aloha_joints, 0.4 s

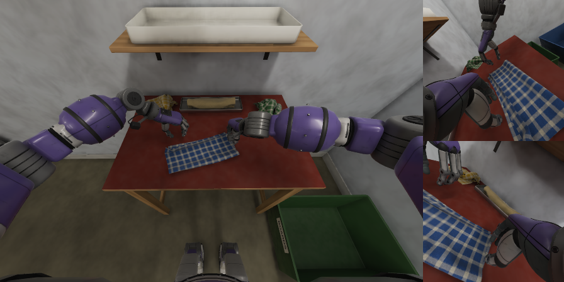R joints 77 42 -96 106 30 -56 69, 471 -94 68, 1 0 -100, 96 26 1, 29, tips 15 25 125, 21 69 125, 4 69 126, -13 69 121. L joints 61 45 -60 85 91 -60 -51, 477 147 88, 0 -3 -100, -25 97 -3, 34, tips 14 -22 124, 21 -71 126, 4 -71 125, -13 -72 122. Torso joints 522. Base. Head 0 54. Camera 97 0 568, 58 0 -81, 0 -100 0
[1.059, 0.777, -1.041, 1.479, 1.596, -1.042, -0.887, 0.35, 0.014, -0.022, 0.124, 0.021, -0.071, 0.126, 0.004, -0.071, 0.125, -0.013, -0.072, 0.122, 1.347, 0.739, -1.668, 1.855, 0.520, -0.973, 1.199, 0.30, 0.015, 0.025, 0.125, 0.021, 0.069, 0.125, 0.004, 0.069, 0.126, -0.013, 0.069, 0.121, 0.522, 0.000, 0.000, 0.000, -0.001, 0.949]

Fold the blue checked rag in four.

[1.123, 0.604, -1.103, 1.413, 1.492, -1.017, -0.760, 0.36, 0.015, -0.022, 0.124, 0.021, -0.071, 0.126, 0.004, -0.071, 0.125, -0.013, -0.072, 0.121, 1.278, 0.820, -1.679, 1.998, 0.411, -1.017, 1.269, 0.30, 0.015, 0.025, 0.125, 0.021, 0.069, 0.125, 0.004, 0.069, 0.126, -0.013, 0.069, 0.122, 0.522, 0.000, 0.000, 0.000, -0.002, 0.947]
